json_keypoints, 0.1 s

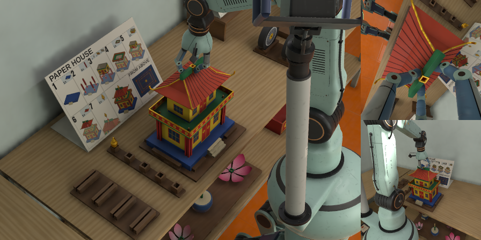R 369 44 326, 8 1 -100, 100 0 8, 33, tips 0 -7 146, 28 17 147, -28 17 147. Base. Camera -365 1042 1394, 43 -54 -72, -78 -62 0
{"arm": {"points": [359.9, 43.2, 445.8, 342.8, 44.4, 324.1, 395.2, 44.3, 328.1], "thumb": [0.0, -7.3, 145.9], "index": [28.2, 16.8, 147.5], "middle": [-28.0, 16.9, 147.1]}, "base": [0.0, 0.0, 0.000]}

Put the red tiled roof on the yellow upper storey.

{"arm": {"points": [358.2, 45.5, 440.6, 351.2, 44.8, 319.3, 389.0, 44.7, 323.0], "thumb": [0.0, 5.7, 138.4], "index": [27.2, 6.7, 145.6], "middle": [-27.0, 6.7, 145.5]}, "base": [-0.1, 0.0, 0.000]}
